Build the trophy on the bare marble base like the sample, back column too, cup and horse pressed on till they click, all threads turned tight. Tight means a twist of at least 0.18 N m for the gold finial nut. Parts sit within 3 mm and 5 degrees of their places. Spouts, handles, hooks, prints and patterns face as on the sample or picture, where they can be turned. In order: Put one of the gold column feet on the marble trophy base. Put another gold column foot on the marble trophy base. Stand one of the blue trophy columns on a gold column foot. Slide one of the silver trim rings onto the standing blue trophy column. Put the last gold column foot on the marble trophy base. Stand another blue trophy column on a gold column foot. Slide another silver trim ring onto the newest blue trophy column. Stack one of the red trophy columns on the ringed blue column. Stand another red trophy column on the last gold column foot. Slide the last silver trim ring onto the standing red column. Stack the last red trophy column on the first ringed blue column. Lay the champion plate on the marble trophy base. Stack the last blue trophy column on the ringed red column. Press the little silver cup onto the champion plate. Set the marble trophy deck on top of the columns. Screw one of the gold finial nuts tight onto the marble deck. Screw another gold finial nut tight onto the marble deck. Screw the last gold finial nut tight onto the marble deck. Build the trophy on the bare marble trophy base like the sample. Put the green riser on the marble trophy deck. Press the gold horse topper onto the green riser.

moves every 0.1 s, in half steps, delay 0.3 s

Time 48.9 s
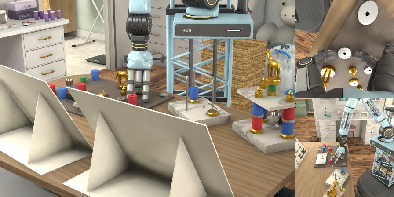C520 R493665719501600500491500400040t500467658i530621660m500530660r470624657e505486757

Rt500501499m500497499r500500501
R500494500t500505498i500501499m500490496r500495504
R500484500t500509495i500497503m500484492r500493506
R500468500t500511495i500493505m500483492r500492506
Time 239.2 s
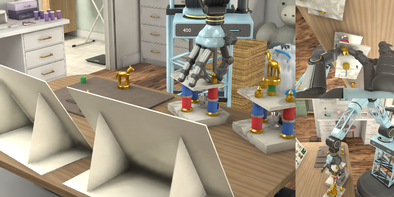C520 R557626645500600500409500459021t500477676i530605671m500521678r470608670e550486738

R500498500500498500500t500499500m500500499r500501499
R501498502500466500500t500499500m500501500
R500500500500428500500t500498500m500502500r500501500
R498500501500404500500t500497500m500502500e456504501
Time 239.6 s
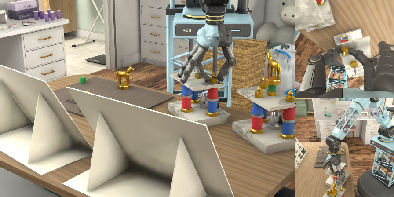C520 R557626645501600500400501492023t500476676i530606671m500522678r470606671e554486738

R498502501500398500500i500504497m500502500r500503498
R500500500500400500500i500511493r500508494
R500500500500400500500i500513490r500511491
R500500500500398500500t500504500i500513489m500497500r500513489e453508501
